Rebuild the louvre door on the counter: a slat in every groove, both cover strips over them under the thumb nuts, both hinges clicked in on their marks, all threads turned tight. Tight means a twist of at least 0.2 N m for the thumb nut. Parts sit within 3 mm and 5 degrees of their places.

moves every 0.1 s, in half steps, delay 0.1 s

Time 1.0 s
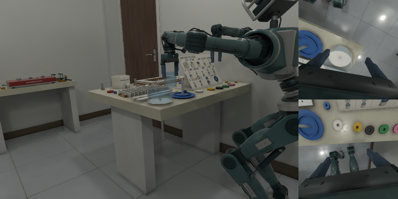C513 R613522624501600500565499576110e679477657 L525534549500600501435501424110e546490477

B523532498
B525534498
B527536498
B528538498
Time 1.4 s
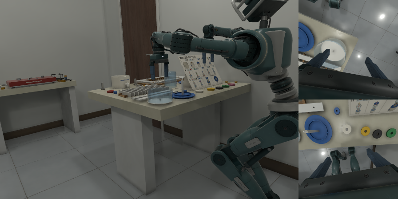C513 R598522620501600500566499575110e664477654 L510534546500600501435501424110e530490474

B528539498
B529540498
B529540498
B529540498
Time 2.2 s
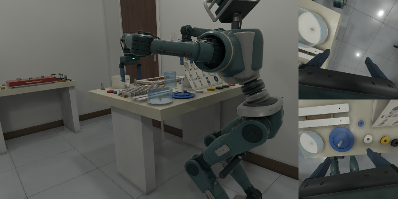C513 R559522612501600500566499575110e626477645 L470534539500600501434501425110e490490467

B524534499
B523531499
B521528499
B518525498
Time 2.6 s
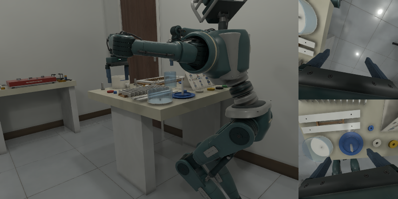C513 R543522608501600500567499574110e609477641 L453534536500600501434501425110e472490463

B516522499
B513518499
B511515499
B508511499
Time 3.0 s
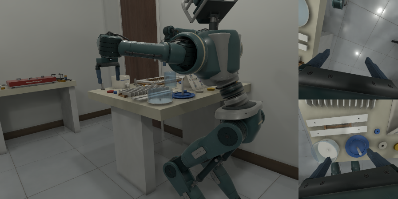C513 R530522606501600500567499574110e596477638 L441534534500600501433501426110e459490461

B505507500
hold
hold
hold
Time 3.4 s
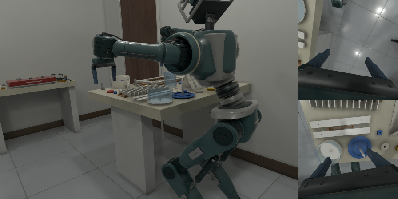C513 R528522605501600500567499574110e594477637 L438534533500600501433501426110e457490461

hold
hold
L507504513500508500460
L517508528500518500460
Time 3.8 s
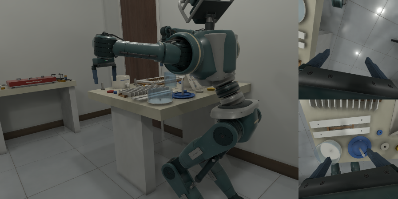C513 R528522605501600500567499574110e594477637 L438534534500600501432501427109e456490461

L531516551500534500460
L543520570500548500460
L553526583500556500460
L556526588500558500468e493498579
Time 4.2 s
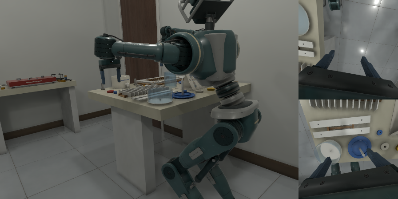C513 R528522605501600500567499574110e594477637 L445538545500600501415501447078e455491468

L556528591500560500500
L556526591501562501500
L556528591501560501500
L556526591500560500500
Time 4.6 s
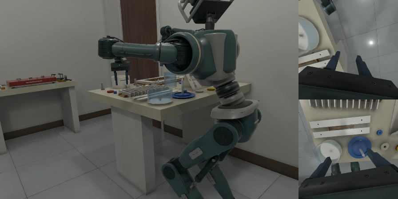C513 R528522605501600500567499574110e594477637 L458544566500600501400500493050e455492491

L557528590500560500500e520508595
L557528590500560500500e526508589
L557528590500560500500e533510591
L556526591501560499500
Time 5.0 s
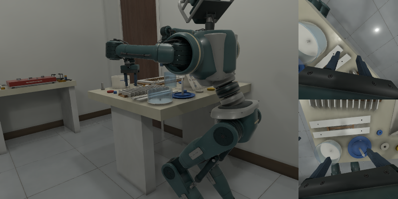C513 R528522605501600500567499574110e594477637 L469549583500600500405500531050e458493506

L554528590503560500500
L554530587501558501500
L544536571501550501500
L533542554500536500500
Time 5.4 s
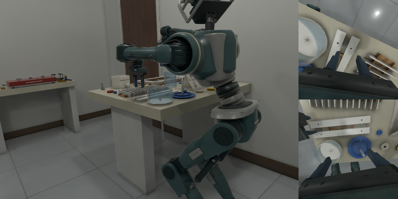C513 R528522605501600500567499574110e594477637 L481555601500600500426500568050e467497525

L515540530500520500500
L506530511501508501500
L501518501
L500508500
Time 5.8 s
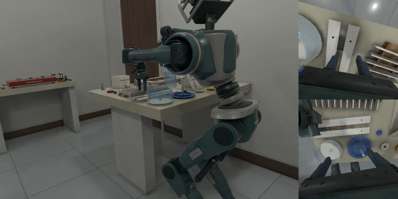C513 R528522605501600500567499574110e594477637 L484563607500600501436500577050e473502532

hold
hold
L500500500
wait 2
L500510500500500500497
L501522499e500504500
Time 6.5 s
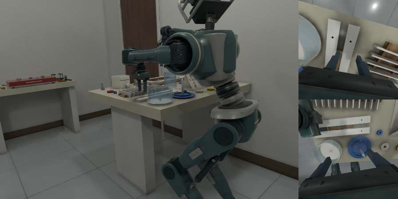C513 R528522605501600500567499574110e594477637 L484563607500600501436499576050e473503532

L501534499
L500536500499500499500
L499532499
L499522499
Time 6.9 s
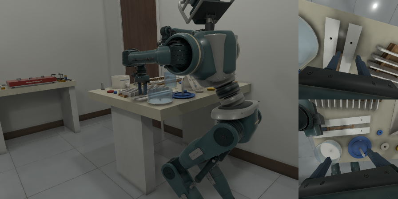C513 R528522605501600500567499574110e594477637 L484569607500600501436500577047e474505532

L500512500
hold
L500502500
hold
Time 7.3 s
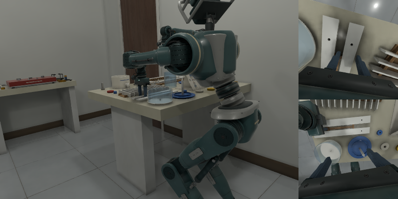C513 R528522605501600500567499574110e594477637 L484573607501600500436500576047e474507533

hold
L500500500500500500460
L500500500500500500460
L500500500500500500460
L500500500500500500463
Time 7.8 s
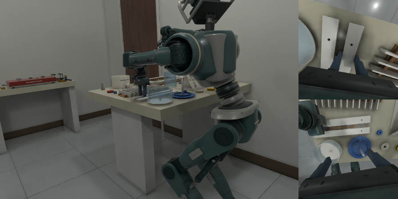C513 R528522605501600500567499574110e594477637 L484573607501600500436500576036e474507533

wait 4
R500494514500502500460 L500486500
R501486533500504500460 L500470497
R501476561500508500460 L495448486503500500500
R502472582500510500460 L488434470
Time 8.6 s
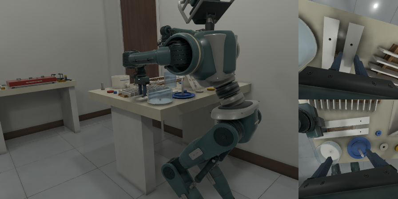C513 R528521608501600500568499573099e595477637 L484570606500600500436500577035e473506532

R503476600500512500460 L479430447e458460446
R503484609500512500460 L474434428e454456433
R502494613501512501460 L470438418
R500502612503514500463e507508501 L468442416
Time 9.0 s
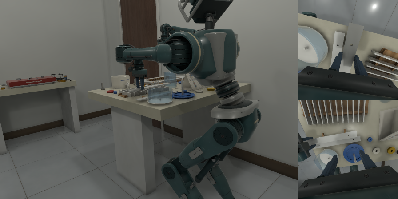C513 R528516628501600499574500567063e600478639 L480556597500600502436499577035e465498522

R500510609503514500500 L470436418
R502524605501512499500 L471440419
R502556591500510500500 L473448429
R499580574501508501500 L477456442
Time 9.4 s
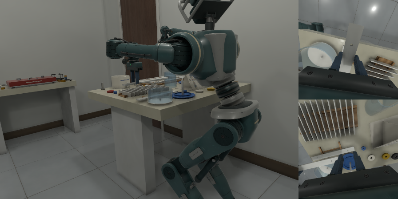C513 R529518651501600500580499560027e600480639 L474543579500600502436498577035e458491504

R499598557501506501500 L485470459
R499604545503506500500 L490480473
R500606540503506500500 L496490487
R498604535500504500500 L497496494
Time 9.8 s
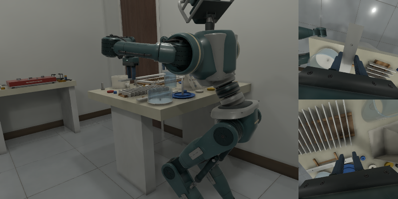C513 R529537663501600500583499556026e600489641 L470536570500600502436499577035e456489495

R500594528500504500500e491532503
R500582520 L500500500
R500558511
R500538506
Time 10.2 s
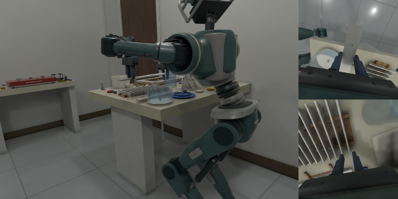C513 R529557669501600500584499554026e598496642 L469536569500600501436499577035e456489495

R499520501
hold
R500502500
hold
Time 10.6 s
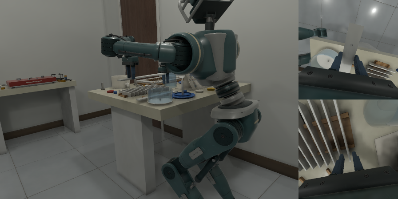C513 R529563670501600500584499554026e597499642 L470536569500600501436499577035e456489495

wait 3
R499510499499500501496
R499520499
R500530500
R499532501
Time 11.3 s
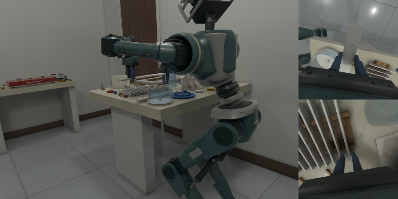C513 R529565670501600500584500554022e597500642 L470536569500600501436499577035e456489495

R499530501
R500520500
R500510500
hold
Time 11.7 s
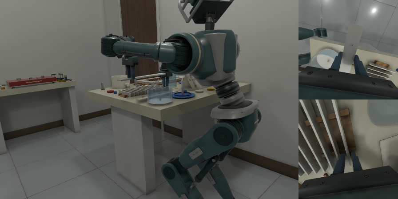C513 R529570670501600500584500554022e597502642 L470536569500600501436499577035e456489495

R500502500
R500500500500500500479
hold
hold
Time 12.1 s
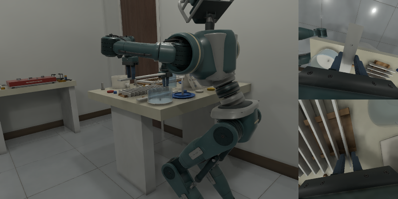C513 R529571670501600500584499554013e597502642 L470536569500600501436499577035e456489495

hold
hold
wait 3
R500486500
R501468499
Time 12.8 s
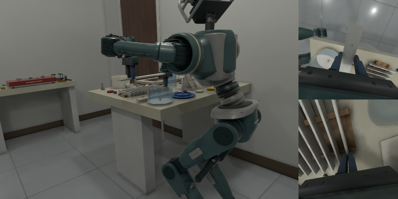C513 R529571670501600500584499554005e597502642 L470536569500600501436499577035e456489495

R503444494
R506426483
R513420459501500499500
R521424438
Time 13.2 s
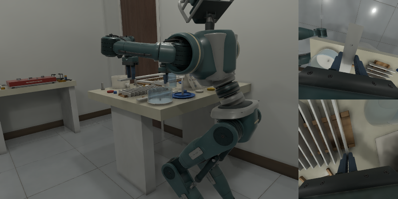C513 R529561669500600500584500554005e599498642 L470536569500600501436499577035e456489495

R525426425
R526426421e544466496
R526426421e534464495
R526426421
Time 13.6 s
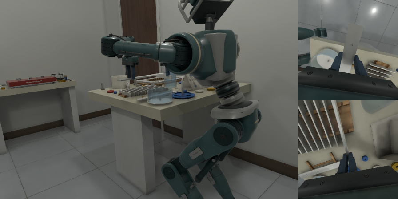C513 R534545655501600501584499554005e607491642 L470536569500600501436499577035e456489495

R524426421
R525428423
R522434431
R519446442
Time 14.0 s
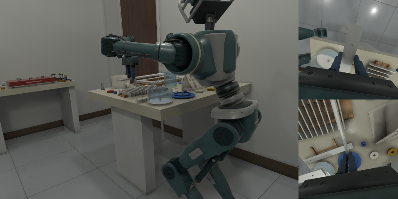C513 R539529638501600501584499554005e613485641 L470536569500600501436499577035e456489495

R512462458
R509476472
R503488486
R501494493
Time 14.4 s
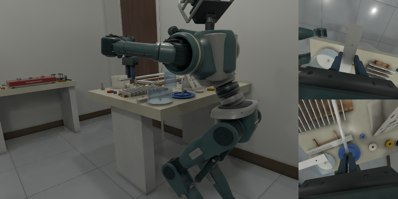C513 R542521629501600501584499554005e614482640 L470536569500600501436499577035e456489495

hold
hold
hold
B500501501
B500504503
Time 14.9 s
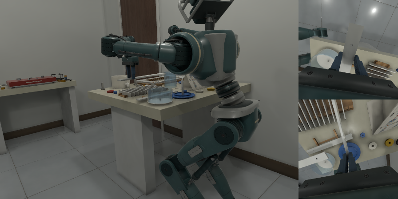C513 R542520628501600501584499554005e614482640 L470536569500600501436499577035e456489495

B500508507
B501513510
B501517514
B501521517
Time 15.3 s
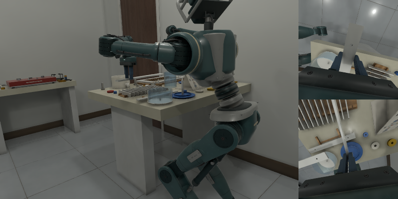C513 R537520625501600500583499555005e609482638 L466536564500600501434499575035e454489490

R500500500 B501525520
B502529523
B502532526
B501534528
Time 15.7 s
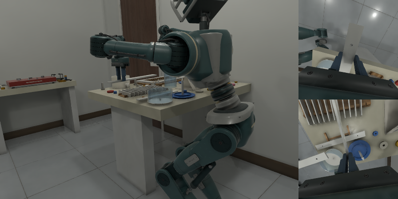C513 R520520613501600501579499561005e590482631 L454536547500600501429499570035e447489471

B501536529
B501538531
B502539532
B502539532
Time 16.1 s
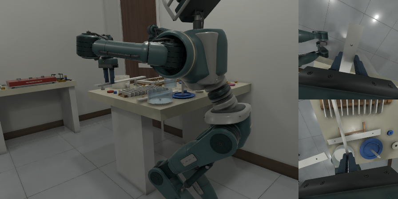C513 R503520598501600501574499567005e575482623 L442536527500600501424499565035e442489454

B502539532
B501539532
B501539531
B501537529
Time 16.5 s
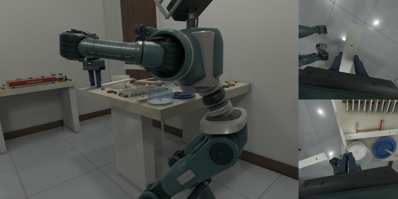C513 R485520579501600501568499574005e553482610 L430536502500600501418499557035e437489430

B502535528
B502532526
B501529524
B501526521
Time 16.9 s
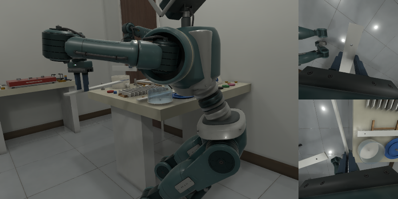C513 R470520560501600501561499579005e535482597 L422536480500600501414499550035e434489408

B501522518
B501518515
B501514512
B501510508
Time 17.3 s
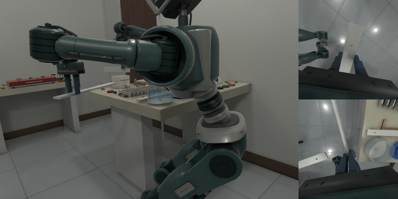C513 R461520548501600501557499582005e524482587 L418536466500600501411499546035e433489393

B500505504
hold
hold
hold
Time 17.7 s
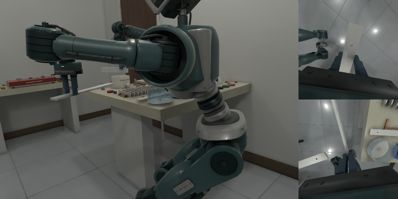C513 R460520546501600501556499583005e521482585 L417536463500600501411499545035e433489389

hold
hold
B501500499
B507504491
B519509477
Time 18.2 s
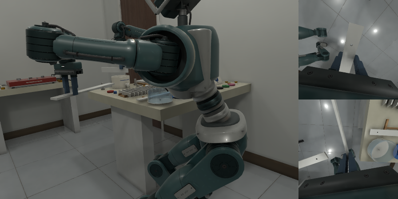C513 R460520546501600501557499582005e521482585 L417536463500600501411499545035e433489389

B534516461
B546520449
B553523440
B556524437
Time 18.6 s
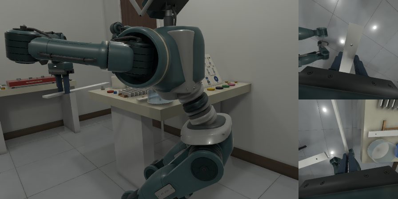C513 R455520554501600501566499575005e521482585 L402536476500600501417499556035e414489399

B553523439
B547520446
B536516458
B523511473
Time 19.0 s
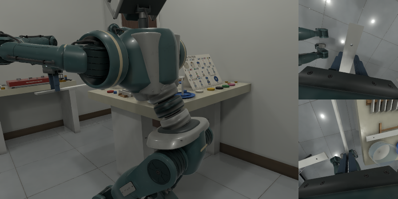C513 R449520565501600501578499563005e520482585 L384536498500600501427499569035e382489420

hold
hold
hold
hold
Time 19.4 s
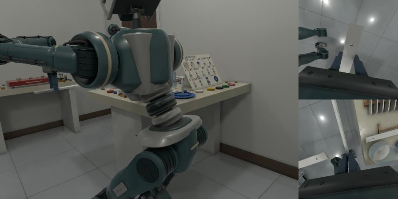C513 R449520567501600501580499560005e519482585 L382536502500600501430499571035e374489427

hold
hold
hold
B501500500
B505500499
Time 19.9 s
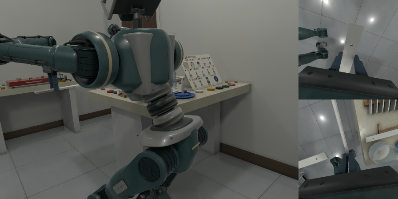C513 R449520567501600501580499560005e519482585 L382536502500600501430499571035e374489427

B510500498
B516500497
B521500497
B527499496
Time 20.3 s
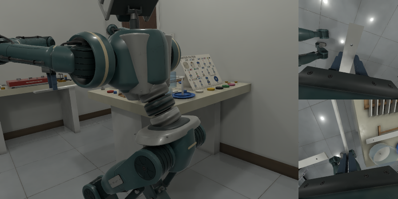C513 R446520570501600501580499560005e517482587 L378536506500600501430499571035e371489430

B532499495
B536499494
B540500493
B545499492
